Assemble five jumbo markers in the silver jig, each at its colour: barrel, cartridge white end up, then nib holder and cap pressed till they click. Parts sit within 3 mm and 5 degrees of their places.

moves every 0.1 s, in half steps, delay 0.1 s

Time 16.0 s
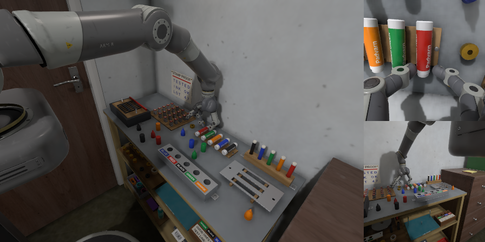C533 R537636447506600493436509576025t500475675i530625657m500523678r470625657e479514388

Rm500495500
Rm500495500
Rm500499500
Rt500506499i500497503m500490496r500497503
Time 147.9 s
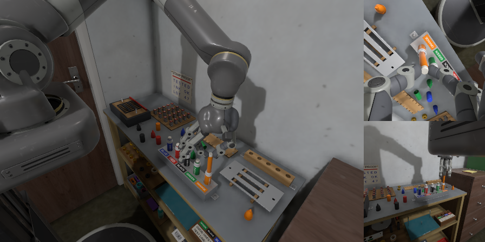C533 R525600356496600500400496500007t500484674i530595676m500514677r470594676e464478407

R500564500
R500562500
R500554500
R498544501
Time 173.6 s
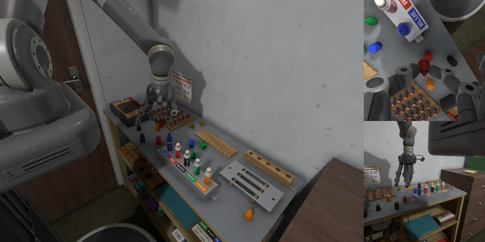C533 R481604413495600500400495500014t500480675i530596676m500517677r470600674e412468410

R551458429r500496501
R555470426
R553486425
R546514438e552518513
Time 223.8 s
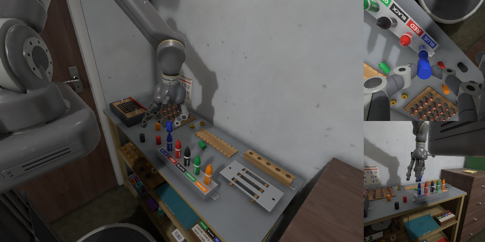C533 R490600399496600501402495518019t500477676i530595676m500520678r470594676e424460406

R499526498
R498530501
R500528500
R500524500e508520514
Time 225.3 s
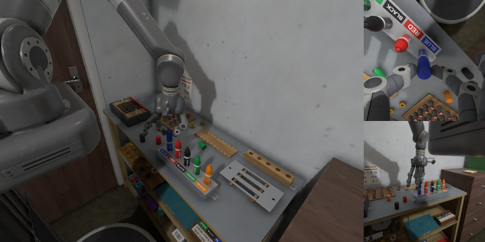C533 R490609399496600501402495518023t500476676i530595676m500521678r470594676e428467410

Rt500495500i500509496m500505500r500509496
Rt500497500i500517491r500516492
Ri500520488r500521488
Ri500519487r500519487
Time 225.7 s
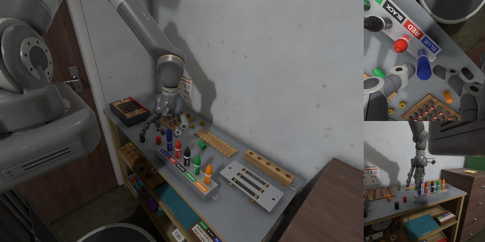C533 R489610399495600501402495518031t500471676i530606671m500526678r470605671e428467410

Ri500514490r500514490
R500488500i500510492r500510492
R500470500
R511452504500496500500i500502498
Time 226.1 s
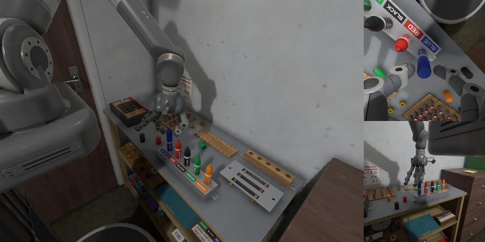C533 R490606399496600501402495518032t500471676i530622659m500527678r470623658e427465409

R530440513500488503500i500503497
R555452524500480503500r500501499
R578478534500474503500
R591500541498468504500
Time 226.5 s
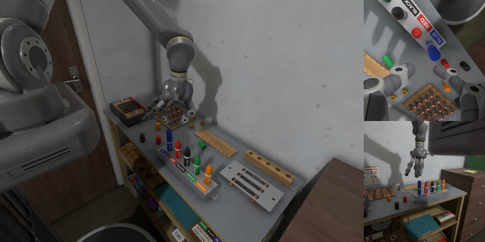C533 R501597404494600500400494503032t500471676i530622659m500527678r470624657e431462407

R594516542498464504500e571554524
R590530540501464504500i500504496e574562525
R583544537502466503500
R570564530501468502500
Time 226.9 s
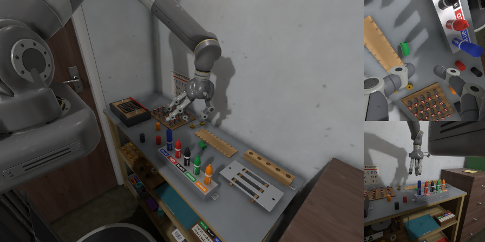C533 R519601412490600497403490479032t500471676i530622659m500527678r470625657e443472411

R547584522501472502500
R525590514503482500500
R509588506502492499500
R500574500
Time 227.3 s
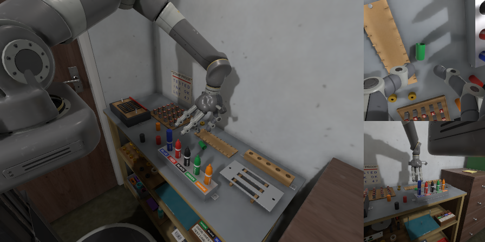C533 R528619416489599495408488462032t500471676i530622659m500527678r470625657e457488415

R498554501
R498530501
R499512498
hold
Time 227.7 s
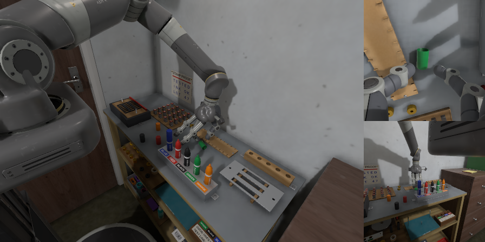C533 R528630416490599495408489462032t500471676i530622659m500527678r470625657e460497416

hold
hold
hold
R500512500t500501499i500502498m500498499
R498524501t500501500i500504496m500498500
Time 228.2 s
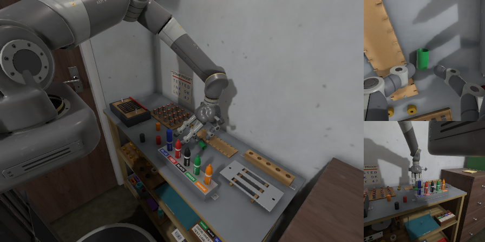C533 R528631416490599496408489462032t500472676i530622659m500526678r470625657e460497416

R500530500t500501500m500499500
R500530500
R499522498
R500516500
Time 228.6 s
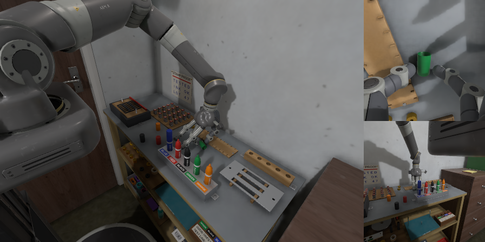C533 R528637416490599495408489462029t500473676i530622660m500525678r470625657e462502417

hold
hold
hold
Rt500497501
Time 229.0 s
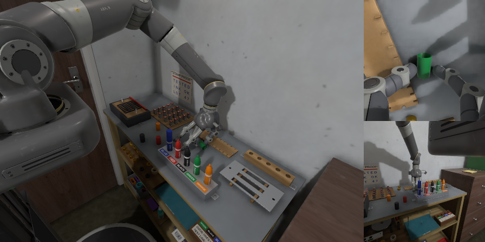C533 R528638416490599496408489462027t500475675i530622659m500525678r470625657e462502417

Rt500503501i500503497m500495500
hold
Rt500504501m500494500
Rt500505500m500494500
Rt500503499i500503497m500495499r500499501
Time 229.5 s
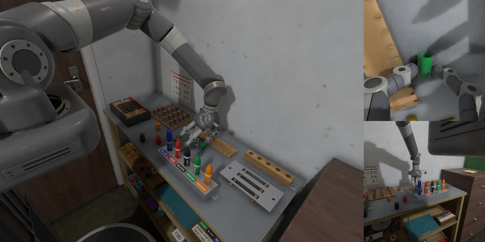C533 R528638417490599496408489462021t500477676i530621660m500521679r470625657e462502417

Rt500507497i500500499m500489496r500495504
Rt500510495i500496503m500483492r500493506
Rt500511495i500494505m500482492r500492506
R499494498t500512496i500494504m500482493r500492506
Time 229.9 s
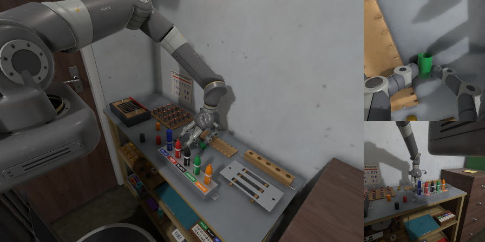C533 R528638416490599496408489462018t500478676i530615665m500520678r470620661e462502417

R499484498i500496503r500492506
R500464500i500496503r500492505
R500442500i500494504r500492505
R500424500502502499500i500497502r500492505
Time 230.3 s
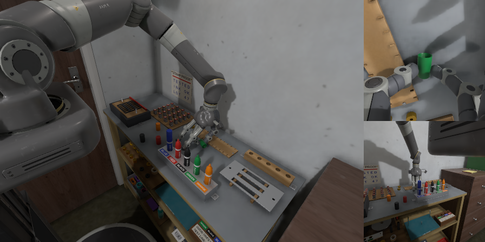C533 R528634416490599496408489462018t500478676i530611668m500519678r470612667e461499417

R500410500504502499500r500492505
R499414496510506500500i500499500r500492504
R498432487520514497500r500492504e492430473
R496448481528518494500i500498501r500493504
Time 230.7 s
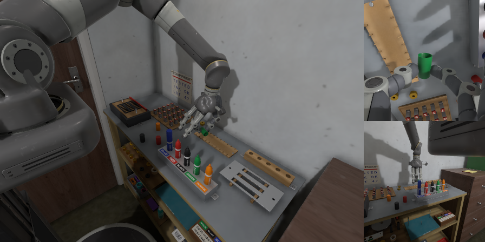C533 R527614416491600503406493465018t500478676i530606671m500519678r470601673e457481412

R494456475531518494500i500495503r500495503
R493460470531516494500
R493466468531516494500
R491470464531518494500
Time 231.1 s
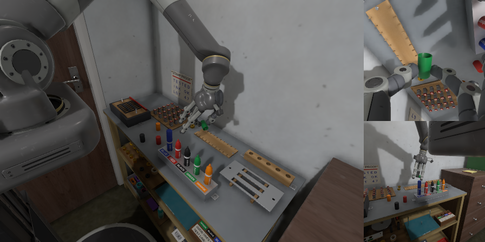C533 R526605412498597524403503476018t500478676i530603673m500519678r470595676e458469404

R490474463532518493500
R491478462532518493500
R490482460531516494500
R488484461531516494500
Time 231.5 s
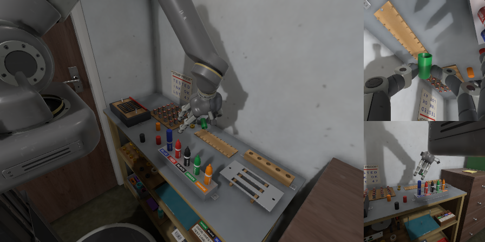C533 R524598403509587549401513494018t500478676i530601674m500519678r470595676e467457390

R488486461532518496500e547498460
R490488460534518495500
R490492460532516493500
R490492460531516492500
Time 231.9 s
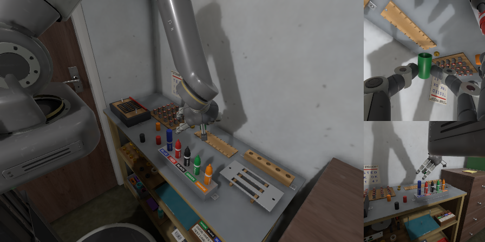C533 R522595394521572566402517512018t500478676i530601674m500519678r470595676e479458380

R489494458532518493500
R486498458531518494500
R489500458532516493500
R489500458532516493500
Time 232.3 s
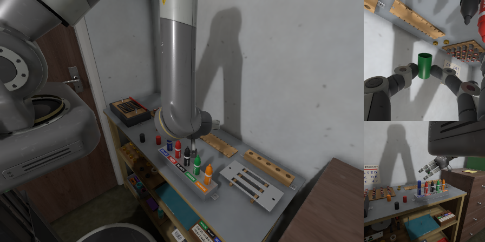C533 R520593386534554577406518530018t500478676i530601674m500520678r470595676e496466365

R488502457532516493500
R486506458534516495500
R485510456534518495500
R486512455532518493500
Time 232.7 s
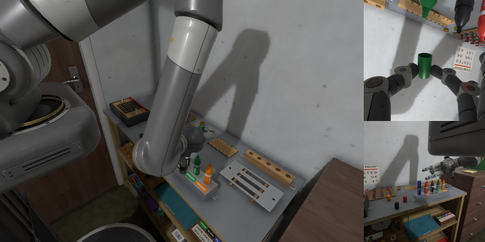C533 R518594376548532582412513546018t500478676i530601674m500519678r470595676e513482341

R488518457531516492500
R488524461530514493500
R489530466528514494500
R490530477524512495500
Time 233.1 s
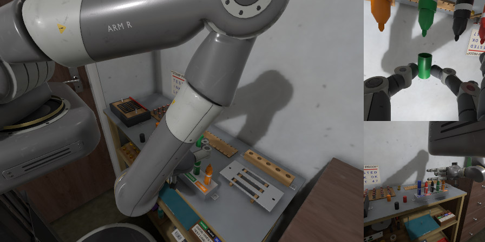C533 R516597368558513580419506558018t500478676i530601674m500520678r470595676e519500320

R494526489516508495500
R498518497509504498500
R500508500503502500500
hold
